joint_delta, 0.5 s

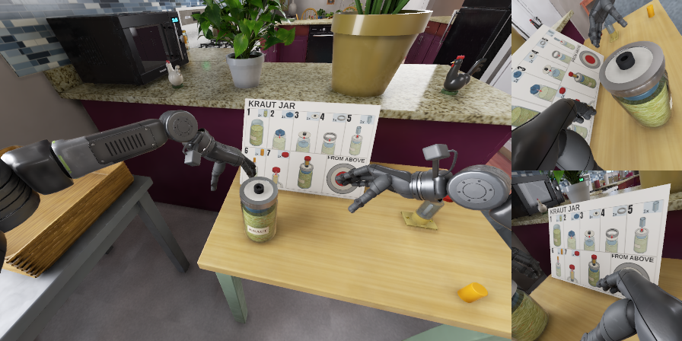R joints 84 62 -70 103 -83 40 -135, 575 -162 135, -11 74 -66, 99 9 -6, 92, tips 15 -3 126, 21 102 125, 4 105 126, -13 107 121, -28 104 102. L joints 111 42 -98 83 113 -54 -29, 608 145 111, -2 0 -100, -44 90 1, 96, tips 15 12 123, 21 -106 124, 4 -106 125, -13 -106 122, -28 -105 102. Torso joints 131. Base. Camera 211 12 510, 75 12 -65, 13 -99 -3

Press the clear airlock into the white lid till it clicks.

R573538486472379652489504t500491498i500504499m500501500r500500500l500500500 L496505500503498503496500t500500500i500500500m500500500r500500500l500500500
